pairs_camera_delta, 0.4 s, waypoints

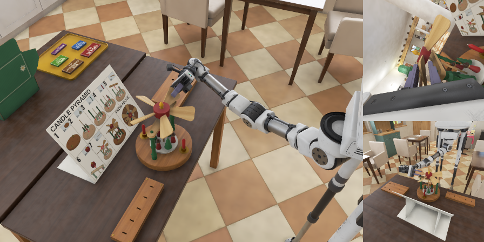R -39 -103 1332, -42 64 -64, -54 39 75, 24. Base. Camera 1146, 0 -68 -73

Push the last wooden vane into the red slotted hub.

position x=+23 y=-40 z=+24 rotation rx=-0.1 ry=+6.1 rz=+6.6 | base forward=+0 left=+0 turn_left=+0.0
